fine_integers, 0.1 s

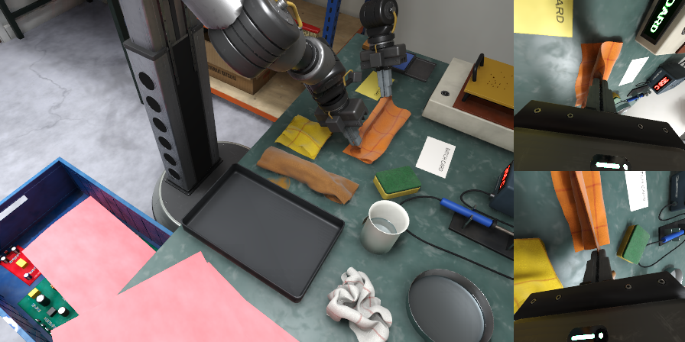R 492 15 70, 49 20 -85, 87 0 50, 2. L 487 225 76, 47 -32 -82, 87 -1 50, 2. Base. Camera 637 -634 741, -35 51 -79, 83 56 0
49187,1538,7027,19418,20487,7395,193,48743,22539,7608,18821,17119,1872,249,0,0,0

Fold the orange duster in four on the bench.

51277,1447,9283,19551,20590,7216,0,51119,22593,10102,18975,17317,1706,184,-2,0,0
